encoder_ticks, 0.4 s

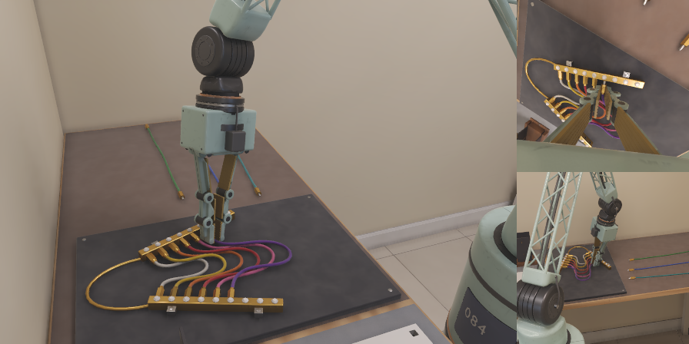R joints 35 31 122 32 31 5, 597 -281 41, 15 23 -96, -91 -35 -22, 11. Torso joints 7. Base. Camera 751 384 547, -31 -82 -48, -94 34 2
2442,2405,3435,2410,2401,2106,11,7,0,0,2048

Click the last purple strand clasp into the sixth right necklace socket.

2452,2413,3417,2399,2411,2109,0,7,0,0,2048
